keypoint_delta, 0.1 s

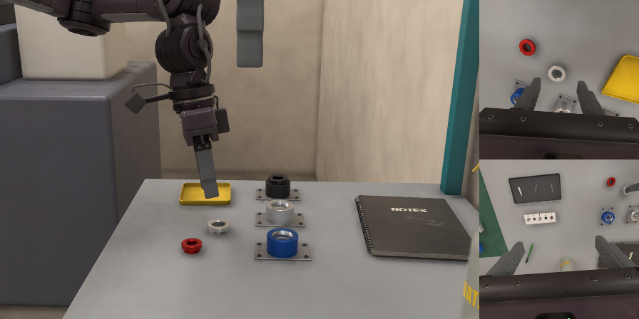R 11 53 502, 0 100 0, 4 0 100, 110. L -46 295 780, 17 98 -12, -15 14 98, 56. Camera 1217, 0 31 95, 100 0 0

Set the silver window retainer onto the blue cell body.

R500500500500500500499499500 L521513483475498516479510515
